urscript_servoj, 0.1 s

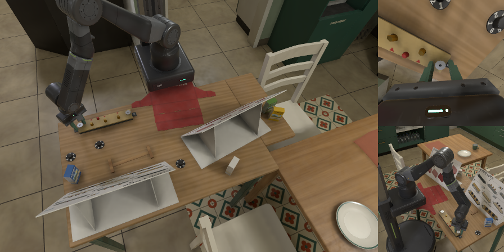R joints 62 58 84 0 37 -95, 247 -493 836, 0 0 -100, 55 -84 0, 36. Torso joints 528. Base. Camera 967 -253 1770, -49 23 -84, 36 93 4
servoj([1.0813, 1.0208, 1.4655, -0.0080, 0.6517, -1.6565])
rq_move(171)
set_torso([0.528])
set_base([0.000, 0.000, 0.0000])

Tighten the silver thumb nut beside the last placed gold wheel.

servoj([1.0810, 1.0227, 1.4643, -0.0085, 0.6522, -1.6572])
rq_move(185)
